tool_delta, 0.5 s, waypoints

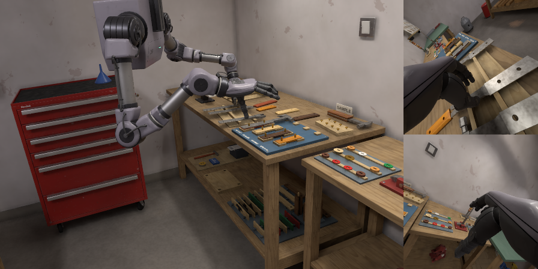R 169 330 1072, 55 83 10, 83 -56 1, 96, tips 15 -12 123, 26 105 124, 5 106 125, -16 106 122, -40 102 103. L 145 537 1829, 0 100 0, -21 0 98, 35, tips 15 -21 124, 23 -71 125, 5 -72 125, -11 -40 66, -27 -38 59. Base. Camera 606, -3 36 93, 100 8 0

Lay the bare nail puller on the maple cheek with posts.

L501500538501501500499t500500500i500500500m500501500r500500500l500500500 B500500500
